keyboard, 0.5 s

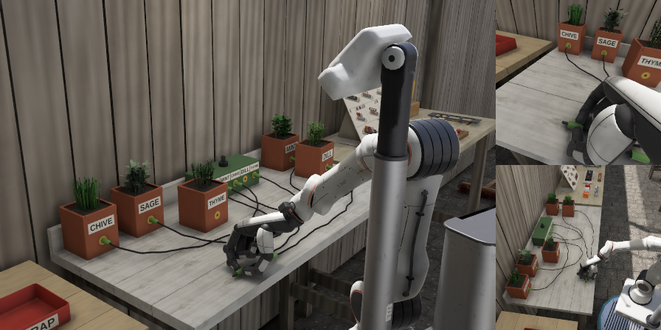R -19 720 1229, -32 89 -33, -76 -3 64, 0, tips 25 51 154, 26 79 157, 9 64 89, -14 61 79, -31 60 72. Base. Camera 1573, 0 33 95, 100 0 0

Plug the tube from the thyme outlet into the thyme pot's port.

> a2 r43 w29 k3 e10 l4 thumb 0 -3 2 index 0 4 2 middle 0 0 -1
